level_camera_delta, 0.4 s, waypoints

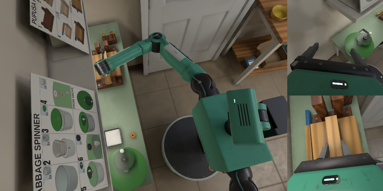R -275 1114 630, -13 82 56, 98 0 22, 40. L -80 865 -217, -72 64 28, 52 21 83, 110. Base. Camera 1190, -2 94 34, 100 2 0

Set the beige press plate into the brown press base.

R501507499499500500490 L500500499500500500500 B500499500
